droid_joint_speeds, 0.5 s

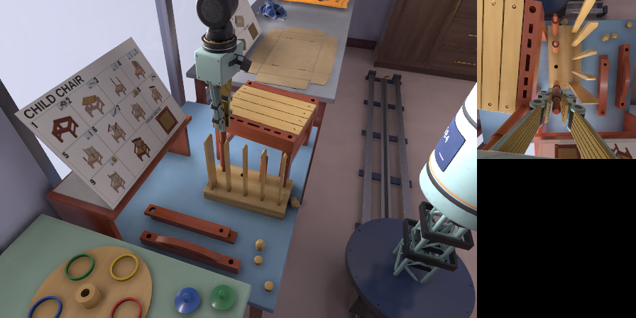R joints -7 50 108 0 22 15, 772 91 259, 0 0 -100, 14 99 0, 18. Torso joints 226. Base. Camera 479 778 819, 24 -68 -70, -94 -33 0

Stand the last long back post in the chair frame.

[0.00, -0.31, 0.27, 0.01, 0.05, 0.13, 0.95, 0.000, 0.000, 0.000, 0.000]
